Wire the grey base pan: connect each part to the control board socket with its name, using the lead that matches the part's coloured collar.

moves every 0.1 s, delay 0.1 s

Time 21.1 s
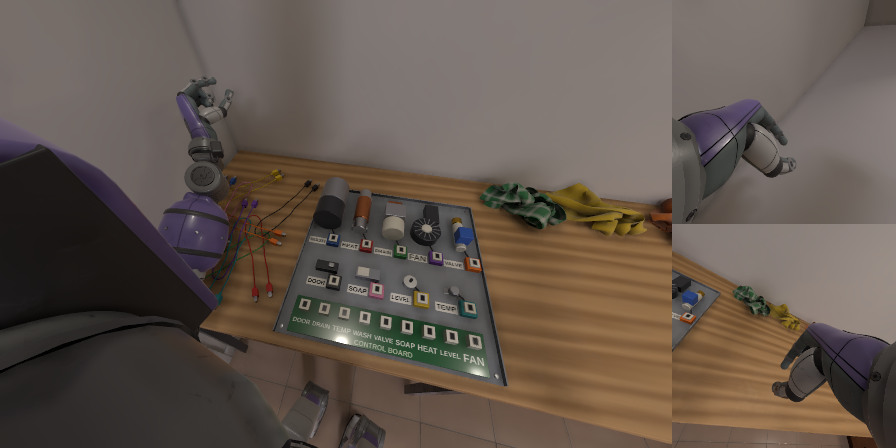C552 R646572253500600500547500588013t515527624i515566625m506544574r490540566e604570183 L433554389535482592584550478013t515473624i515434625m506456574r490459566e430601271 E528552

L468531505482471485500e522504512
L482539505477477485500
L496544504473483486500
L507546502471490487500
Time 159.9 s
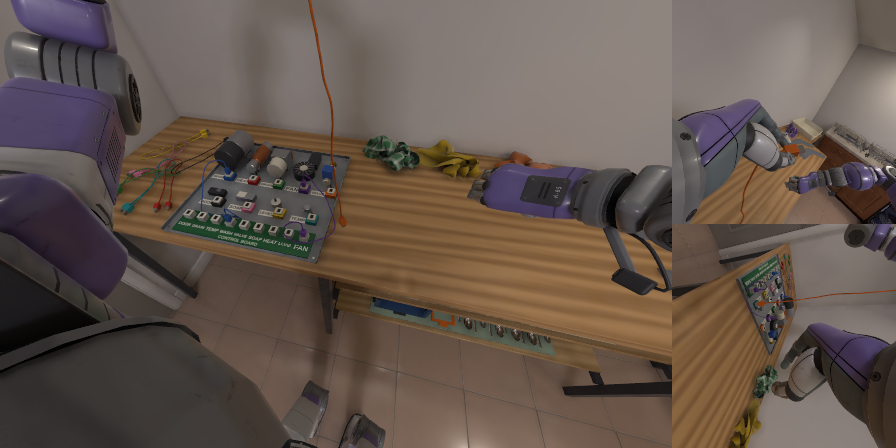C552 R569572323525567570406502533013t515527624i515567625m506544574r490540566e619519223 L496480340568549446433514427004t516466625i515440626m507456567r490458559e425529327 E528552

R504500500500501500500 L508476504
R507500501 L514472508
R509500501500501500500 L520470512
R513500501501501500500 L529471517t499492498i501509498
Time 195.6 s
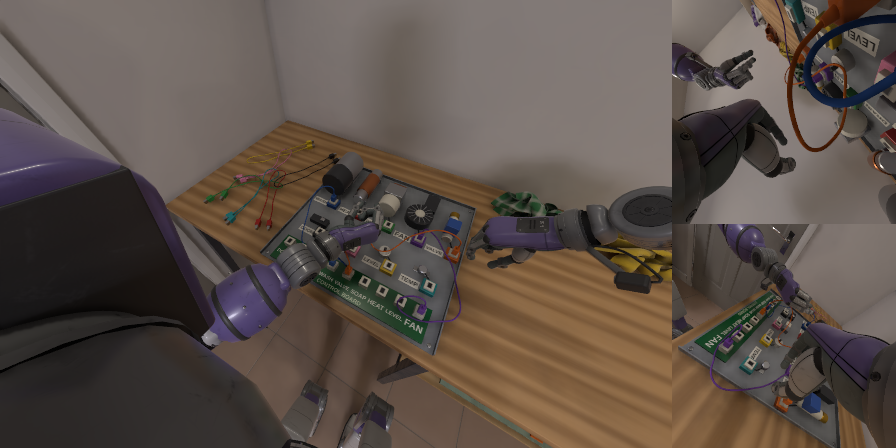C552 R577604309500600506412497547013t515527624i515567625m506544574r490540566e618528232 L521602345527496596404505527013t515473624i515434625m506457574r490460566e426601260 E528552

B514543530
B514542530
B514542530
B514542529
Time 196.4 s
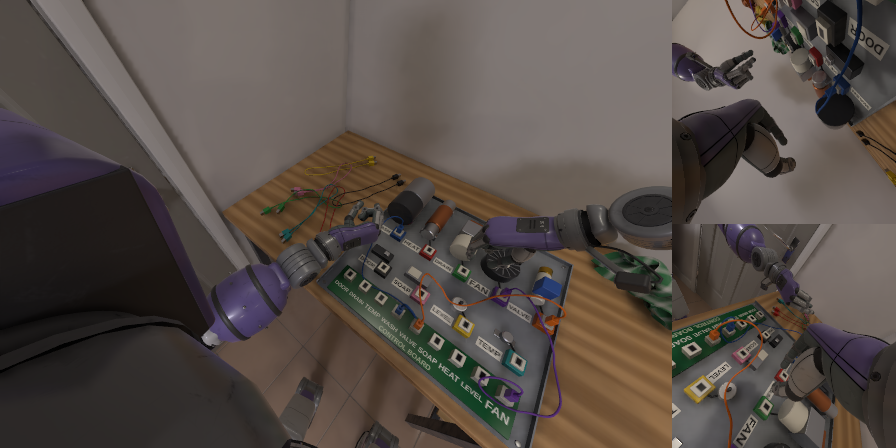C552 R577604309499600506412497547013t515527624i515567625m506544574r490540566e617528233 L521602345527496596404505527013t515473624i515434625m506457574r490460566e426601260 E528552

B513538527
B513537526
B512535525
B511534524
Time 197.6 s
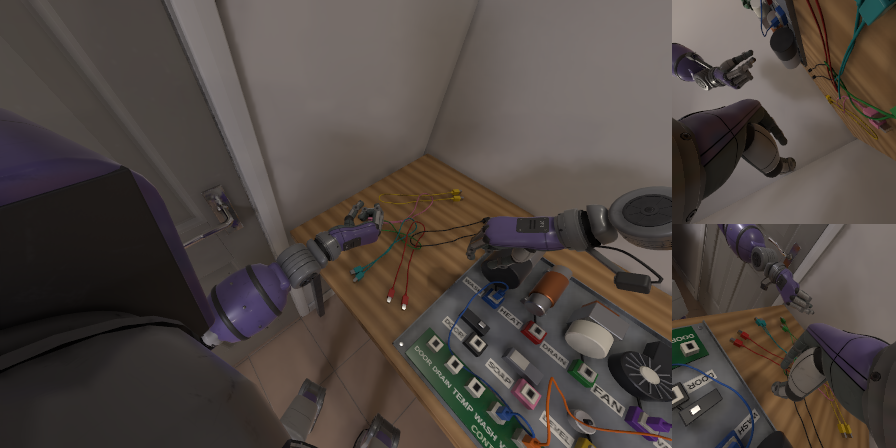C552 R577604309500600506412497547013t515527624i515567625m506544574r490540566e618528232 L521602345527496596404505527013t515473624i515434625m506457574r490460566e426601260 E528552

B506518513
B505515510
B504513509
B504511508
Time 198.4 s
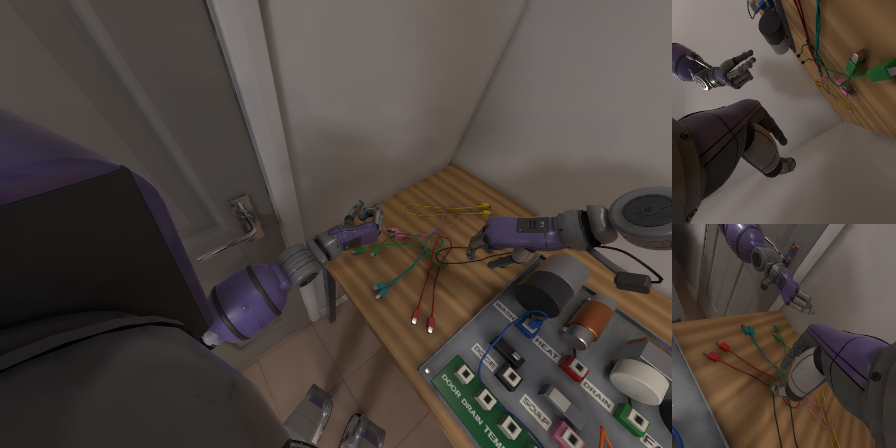C552 R577604309500600506412497547013t515527624i515567625m506544574r490540566e618528232 L521602345527496596404505527013t515473624i515434625m506457574r490460566e426601259 E528552

hold
hold
E488500
E462499
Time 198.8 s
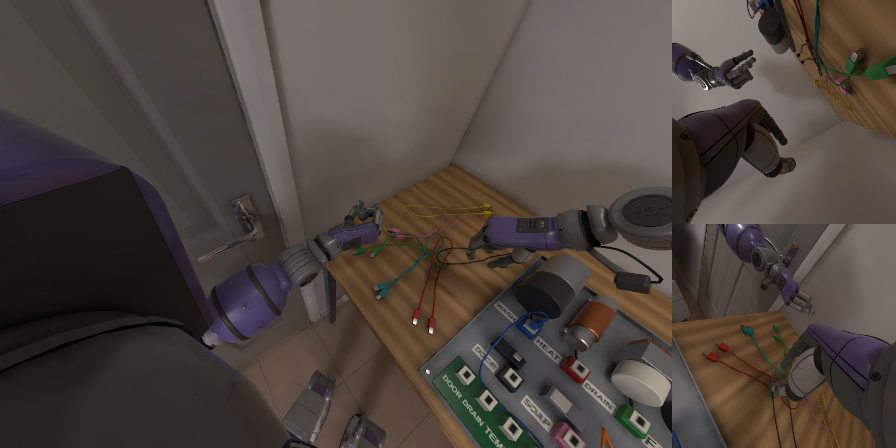C552 R577604309499600506412497547013t515527624i515567625m506544574r490540566e618528233 L520602345527496596404505527013t515473624i515434625m506457574r490460566e426601259 E528552

E427497
E393496
E369495
E359494
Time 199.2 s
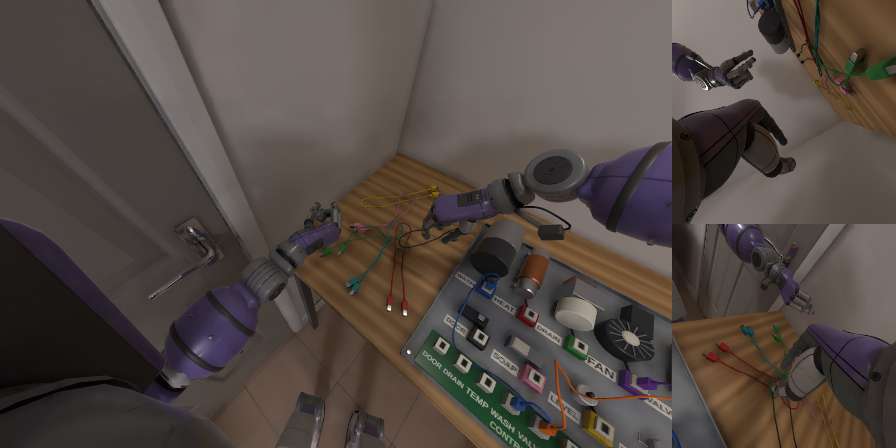C551 R551604329498600506402497519013t515527624i515567625m506544574r490540566e613528267 L487603345497496600400505497013t515473624i515434625m506457574r490460566e422601236 E511552

E363494
E383495
E414496
hold
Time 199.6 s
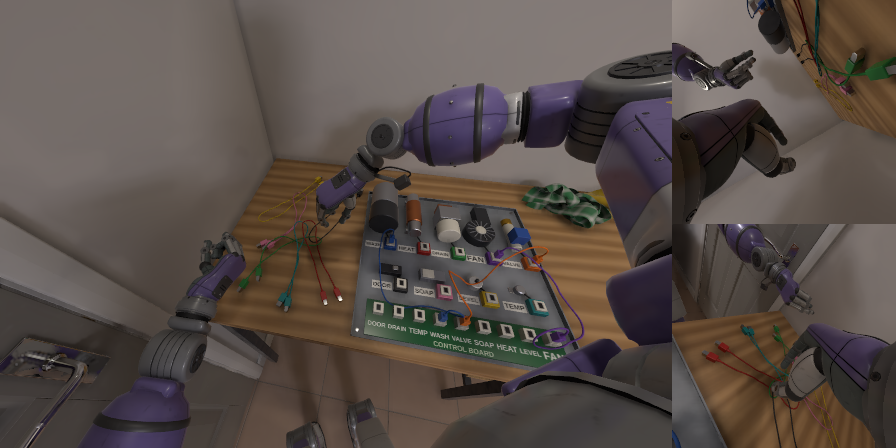C550 R494605341495600504407497464013t515527624i515567625m506544574r490540566e579529321 L430603321445496584416505445013t515473624i515434625m506457574r490460566e432602194 E479550

hold
hold
hold
hold
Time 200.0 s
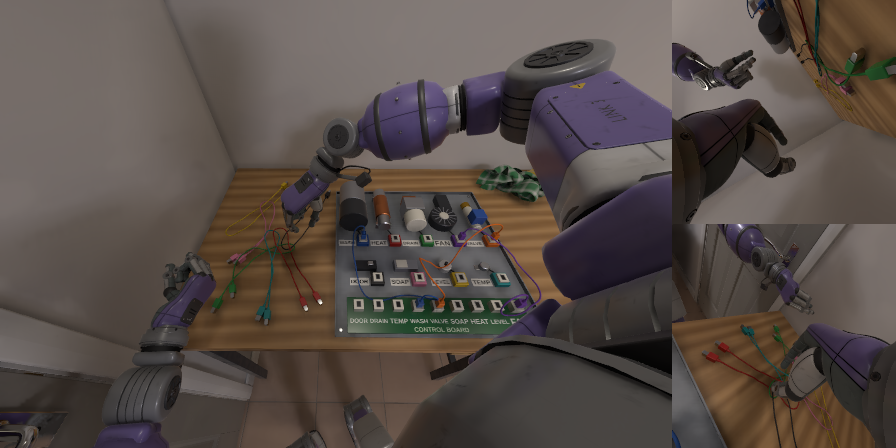C549 R481605339495600503412497453013t515527624i515567625m506544574r490540566e568529329 L420603312435496576424505436013t515473624i515434625m506457574r490460566e438602186 E472550

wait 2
R499502499495500498500
R497504497489500496500
R494508493483500493500
R491512488480500491500
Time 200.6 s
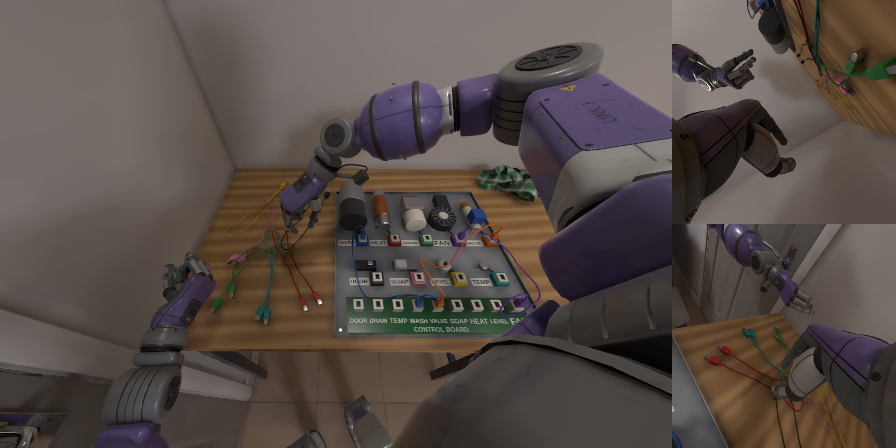C549 R481605339497600496412496454013t515527624i515567625m506544574r490540566e565530330 L420603312435496576424505436013t515473624i515434625m506457574r490460566e438602186 E472550

R489518483477500488500
R488523480475499486500
R487531477474498484500
R487535475476498484500
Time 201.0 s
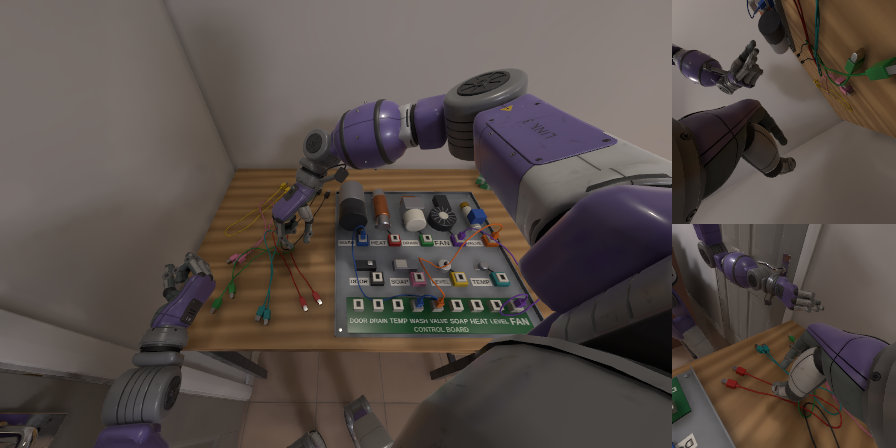C549 R477612331513592464411495455013t515527624i515567625m506544574r490540566e550538332 L420603312435496576424505436013t515473624i515434625m506457574r490460566e438602186 E472550

R490538475481498486500
R494536480488499490500
R499530487494500495500
R501523491
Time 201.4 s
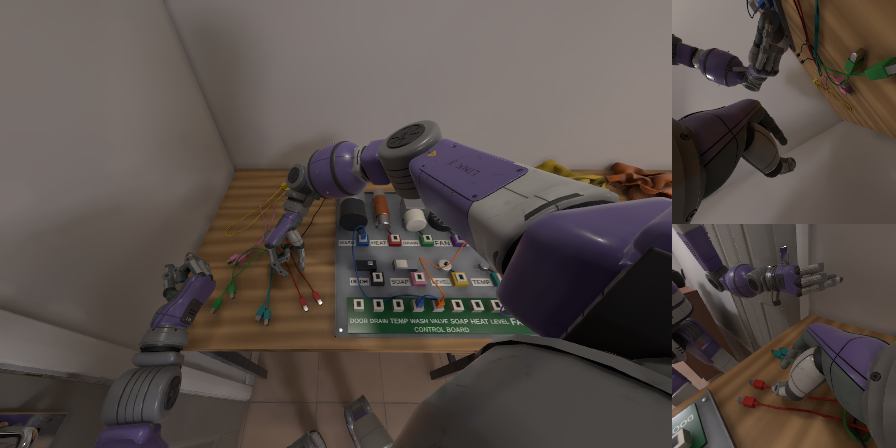C549 R474626320531574441412499453013t515527624i515567625m506544574r490540566e531554328 L420603312435496576424505436013t515473624i515434625m506457574r490460566e438602186 E472550

R501513496
hold
hold
hold
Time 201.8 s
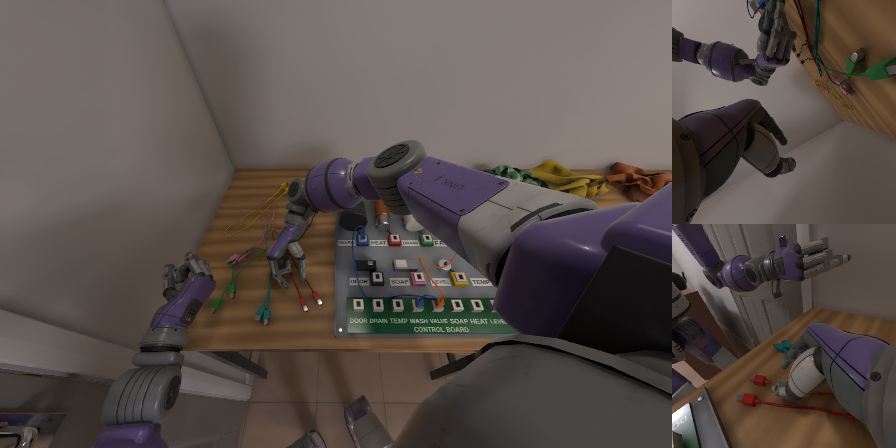C549 R474632318532573439412500453013t515527624i515567625m506544574r490540566e528559326 L420603312435496576424505436013t515473624i515434625m506457574r490460566e438602186 E472550

R507504490
R512509480501501500500
R513513477
R510513482
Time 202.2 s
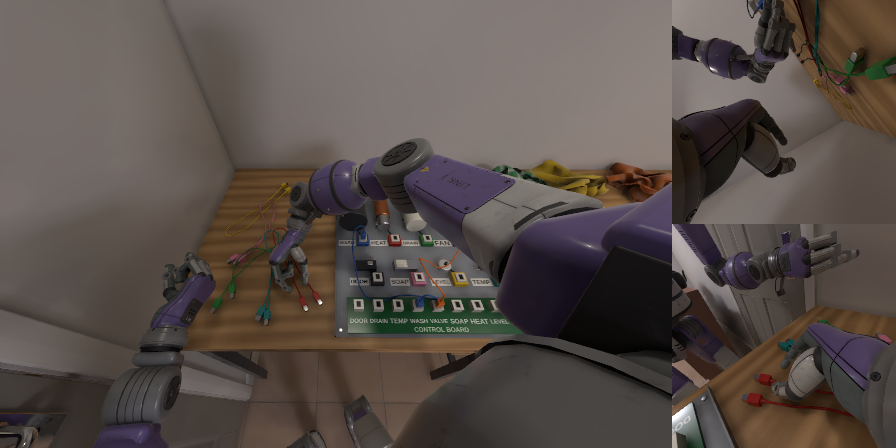C549 R477634314532573440411500454013t515527624i515567625m506544574r490540566e533558327 L420603312435496576424505436013t515473624i515434625m506457574r490460566e438602186 E472550

R506512489500501500500
R503510494t500502500i500499500
Rt500505500i500497500
R501502499
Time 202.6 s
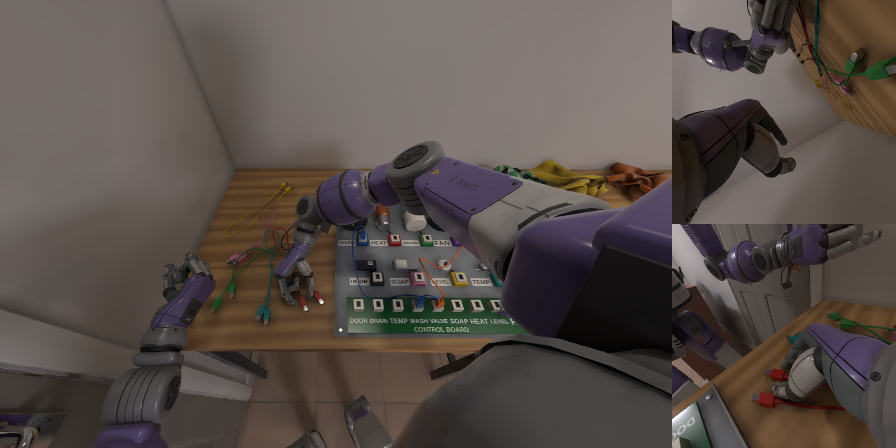C549 R479639308531573440411500455013t515527624i515567625m506544574r490540566e536560327 L420603312435496576424505436013t515473624i515434625m506457574r490460566e438602186 E472550

Rt499504500i500496500
Rt499504500i500496500
Rt499504500
Rt499504500i500496500
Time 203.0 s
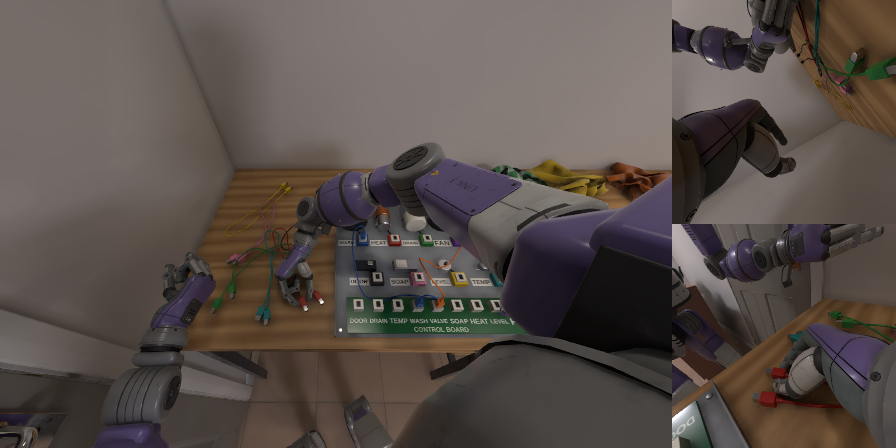C549 R479639308531573440411500455006t516532624i516563625m506544574r490540566e536560327 L420603312435496576424505436013t515473624i515434625m506457574r490460566e438602186 E472550

Rt499504500i500496500
Rt499501500i500499500
Rt500505498i501496498m500500499
Rt500509497i502492497m500500497r500500497
Rt500506498i501495498
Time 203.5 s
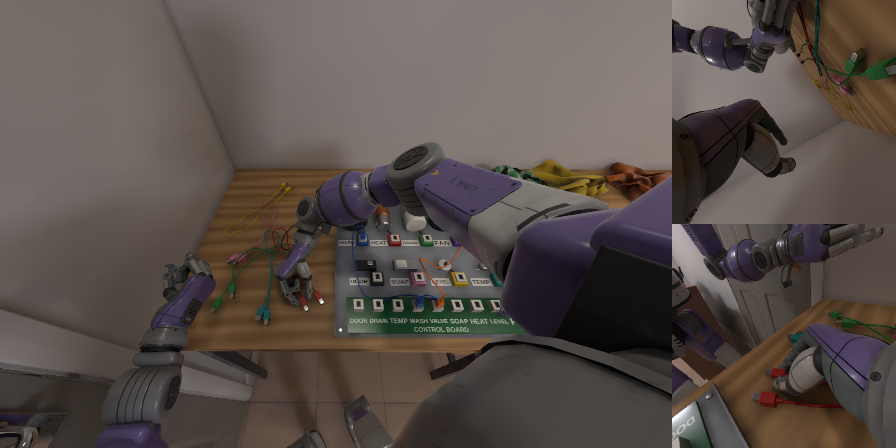C549 R479639308531573440411500455003t516534625i516560625m506544574r490540566e536560327 L420603312435496576424505436013t515473624i515434625m506457574r490460566e438602186 E472550

Rt499504499i500497499m500500497r500500497
Rm500500497r500500497
Rm500500497
Rm500500497r500501498
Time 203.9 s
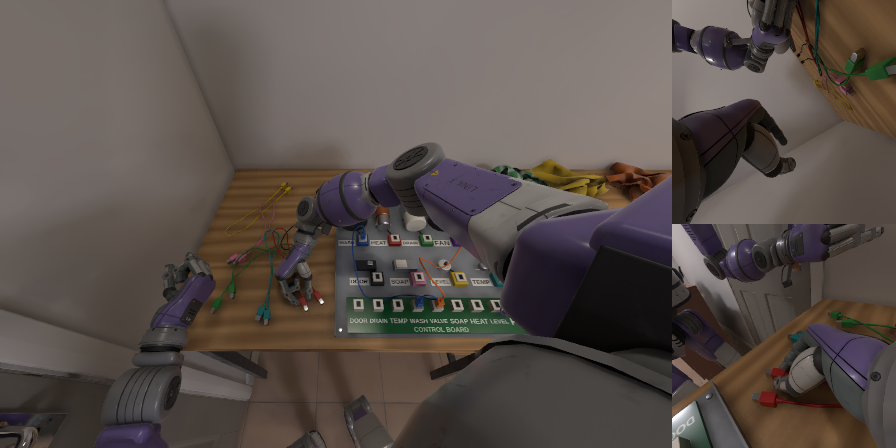C549 R479639308531573440411500455002t516535624i516560625m506544570r490540562e536560327 L420603312435496576424505436013t515473624i515434625m506457574r490460566e438602186 E472550

hold
hold
R500495500
R500488500
R500477500
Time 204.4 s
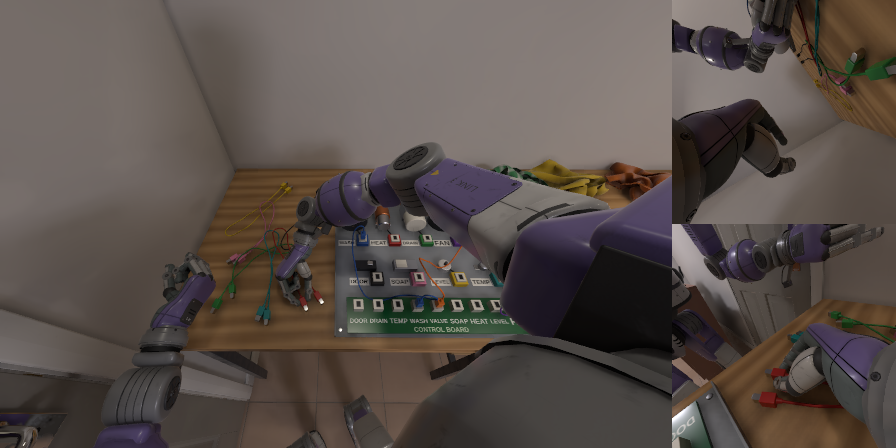C549 R479639308531573440411500455002t515535624i516560625m507544568r490541560e537560327 L420603312435496576424505436013t515473624i515434625m506457574r490460566e438602186 E472550

R500469500
R499460502
R499453504
R498447507500503503500e519465508
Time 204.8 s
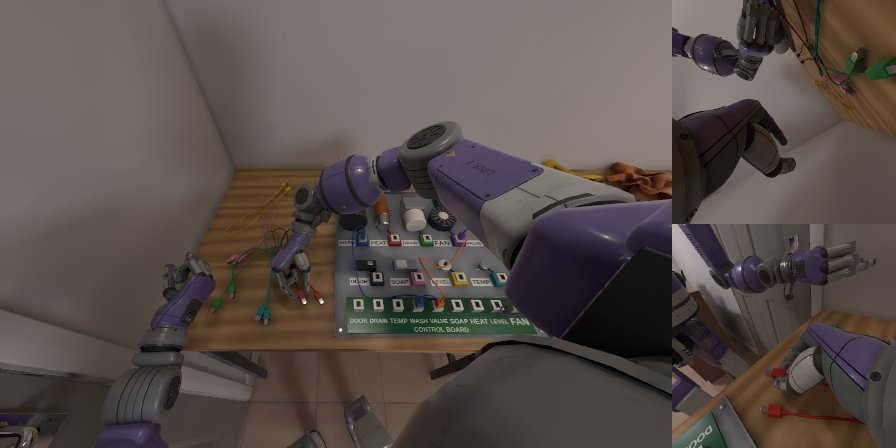C549 R479627308531574440411500455002t515535624i516560625m507544568r490541560e541551330 L420603312435496576424505436013t515473624i515434625m506457574r490460566e438602186 E472550

R497443510501507506500t501504499m500500499r500501499
R496440514501510508500t502505499i501496499
R496439516501510510500t501504499
R496441517501510511500t501505499
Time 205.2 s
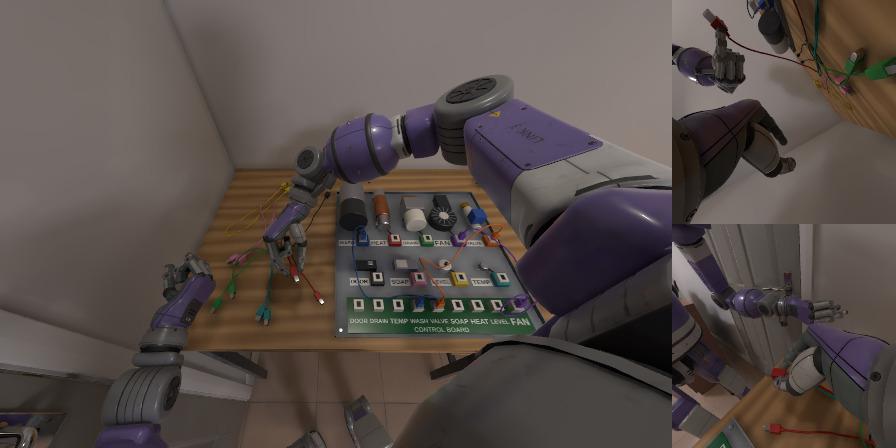C549 R478603312520577439407494463002t516535624i516560625m507544567r490542560e552537332 L420603312435496576424505436013t515473624i515434625m506457574r490460566e438602186 E472550

R495440519500510512500t500506498i500494498m500500499r500500499
R495442518500509512500t501507498m500500498
R495443518500508512500t501508497i501492498r500501498
R495441518500507513500t501509497i501491497m500501498r500501498
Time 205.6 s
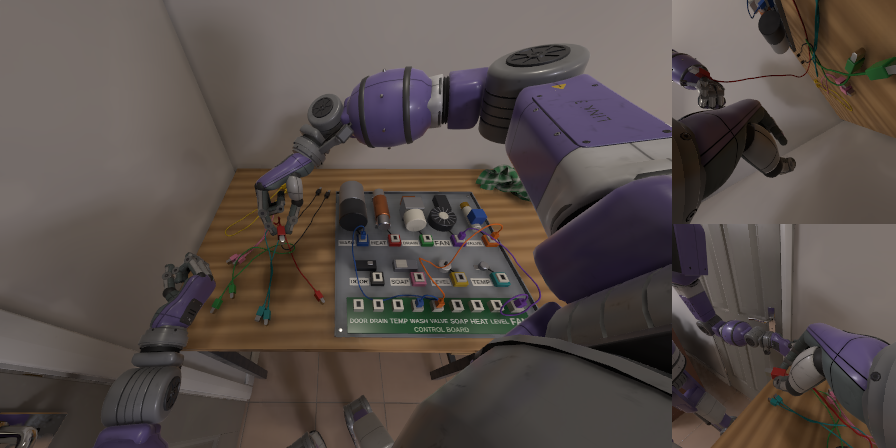C549 R475579320499579439405479475002t516535624i516560625m507544566r490542559e563529331 L420603312435496576424505436013t515473624i515434625m506457574r490460566e438602186 E472550

R495441519500506514500t501510497i502490497m500501498r500501498
R495442518500505514500m500501498
R495442517500504513500
R495442516500503512500r500500499
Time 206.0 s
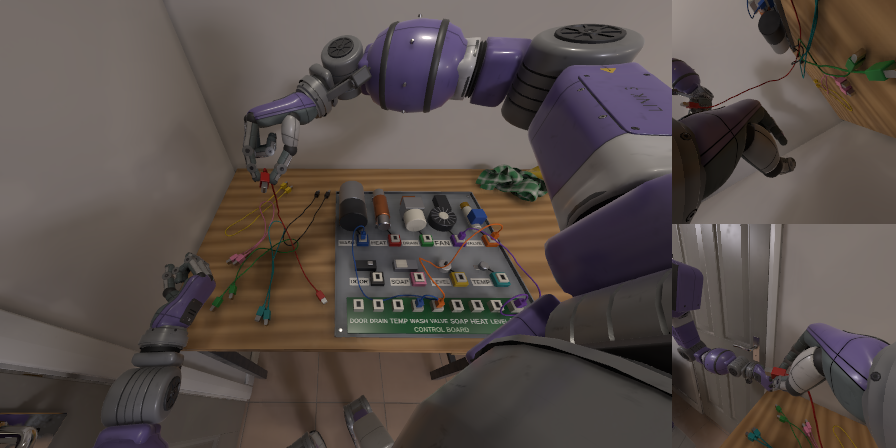C549 R472554327478577440409461484002t516536624i516560625m507545564r490543556e568524329 L420603312435496576424505436013t515473624i515434625m506457574r490460566e438602186 E472550

R495443515500502511500e496485499
R495442514500501511500e492483500
R496440512500501510500
R496441510500501507500
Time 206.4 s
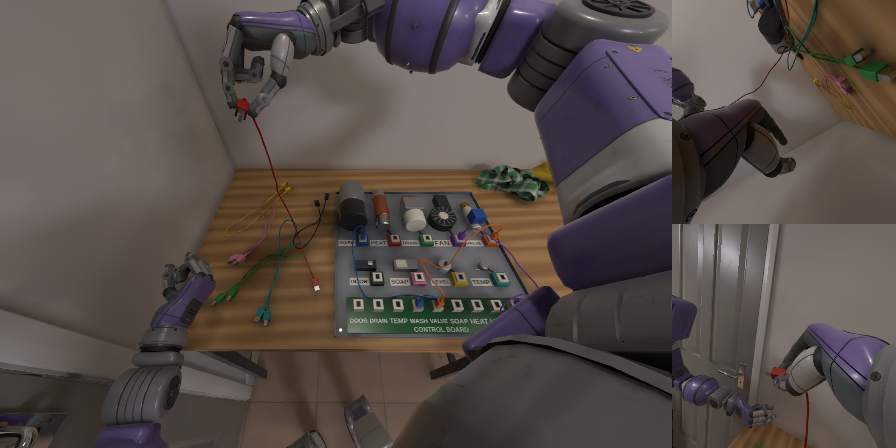C549 R470529334463572442417447486002t516536624i516560625m507545563r490543556e567518329 L420603312435496576424505436013t515473624i515434625m506457574r490460566e438602186 E472550

R497440509500500505500
R498448506
R498454503500500501500
R499466501
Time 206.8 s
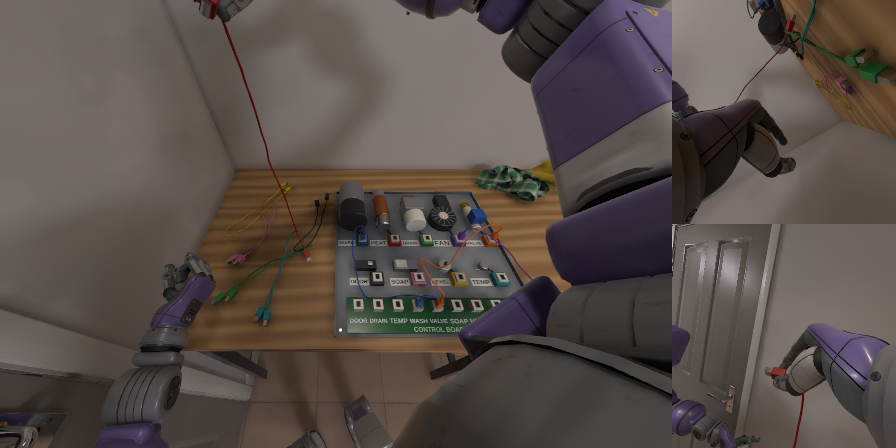C549 R468505338458569442421440487002t516536624i516560625m507545563r490543556e561510329 L420603312435496576424505436013t515473624i515434625m506457574r490460566e438602186 E472550

R500475501
R500487501
Rt500506498i500494498
Rt500503499i500497499m500500501r500500501
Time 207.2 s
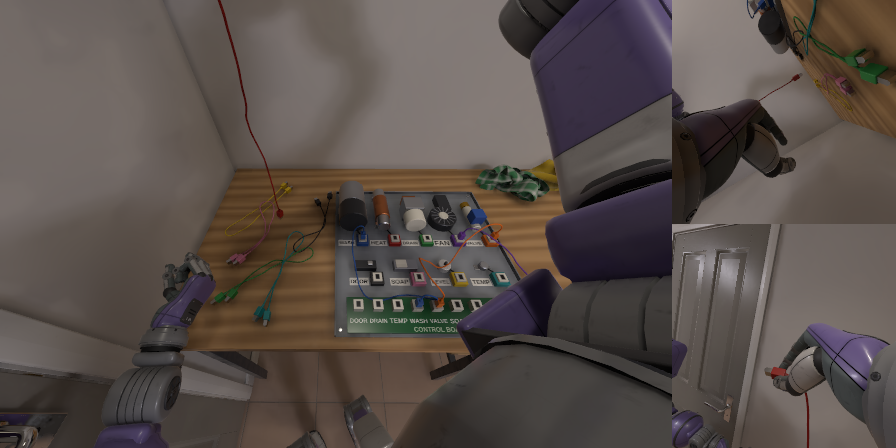C549 R468494338457569442421440487002t516536624i516560625m507545563r490543556e557505328 L420603312435496576424505436013t515473624i515434625m506457574r490460566e438602186 E472550

Rm500499502r500499502
Rm500499503r500499503
hold
hold
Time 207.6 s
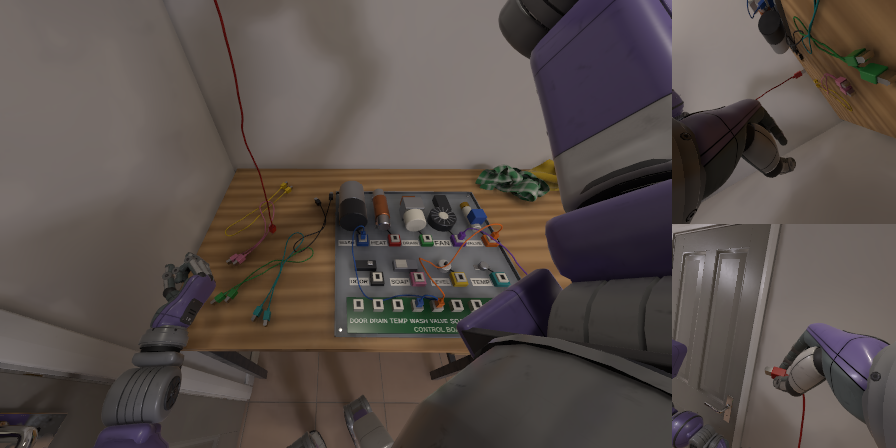C549 R468494338457569442421440487002t516535624i516561625m507544565r490542557e557505328 L420603312435496576424505436013t515473624i515434625m506457574r490460566e438602186 E472550

hold
hold
hold
hold
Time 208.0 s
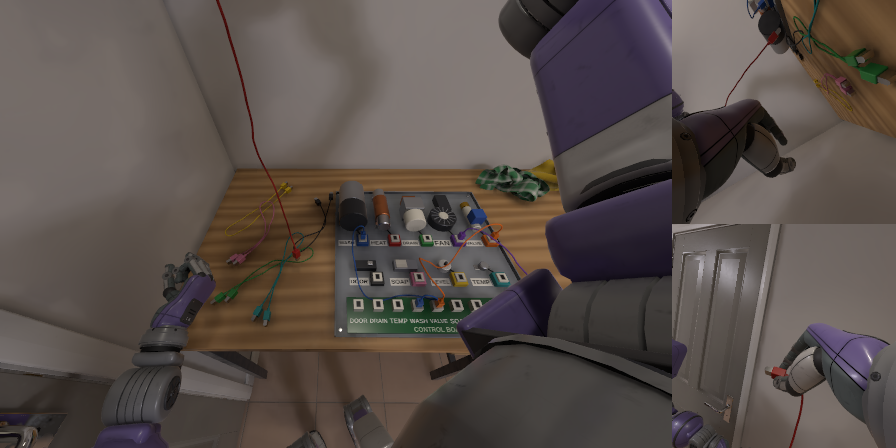C549 R468494338457569442421440487002t516535624i516561625m507544566r490542559e557505328 L420603312435496576424505436013t515473624i515434625m506457574r490460566e438602186 E472550

hold
hold
hold
hold
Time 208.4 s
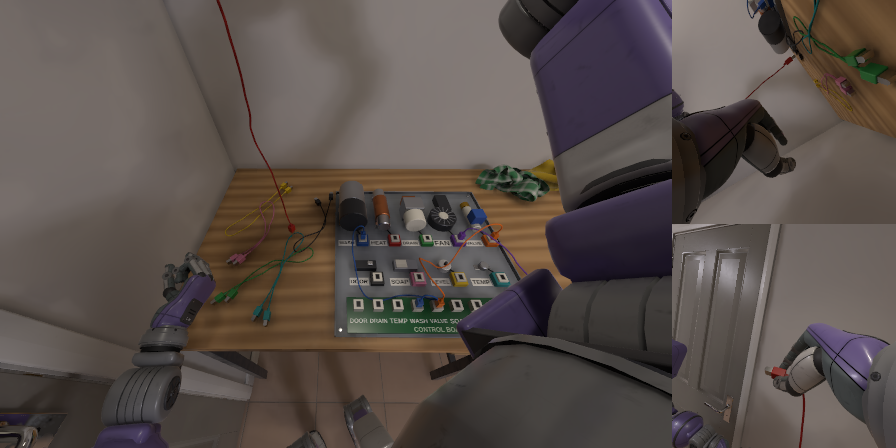C549 R468494338457569442421440487002t516535624i516561625m507544566r490542559e557505328 L420603312435496576424505436013t515473624i515434625m506457574r490460566e438602186 E472550

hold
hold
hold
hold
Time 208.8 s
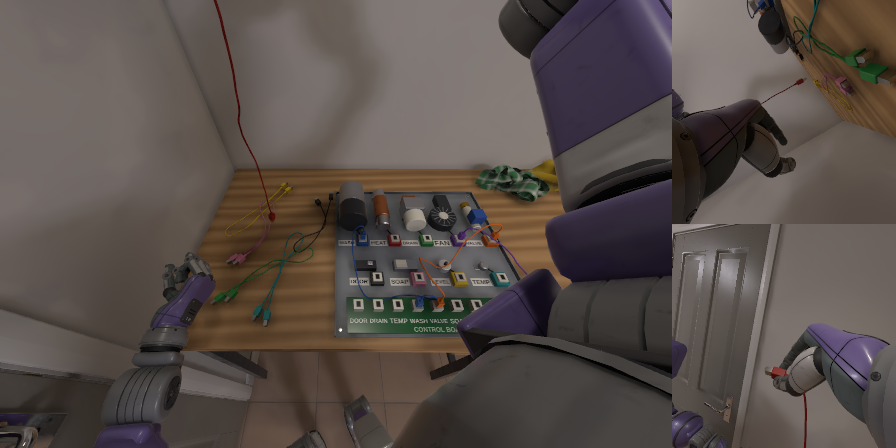C549 R468494338457569442421440487002t516535624i516561625m507544566r490542559e557505328 L420603312435496576424505436013t515473624i515434625m506457574r490460566e438602186 E472550

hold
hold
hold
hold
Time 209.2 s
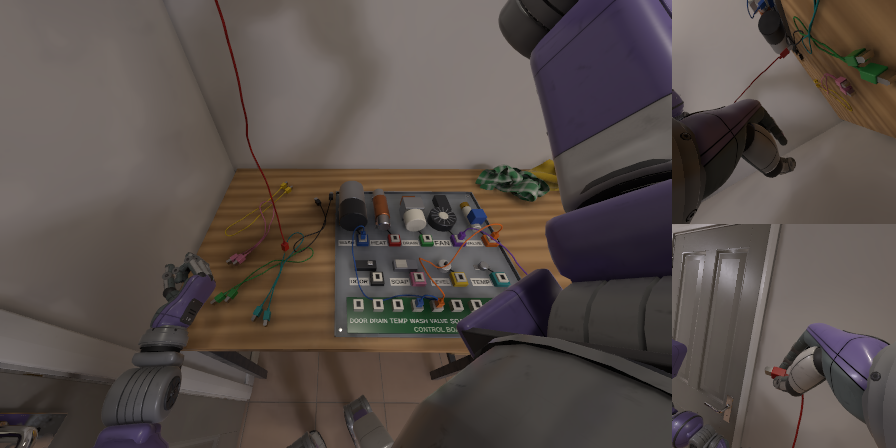C549 R468494338457569442421440487002t516535624i516561625m507544566r490542559e557505328 L420603312435496576424505436013t515473624i515434625m506457574r490460566e438602186 E472550

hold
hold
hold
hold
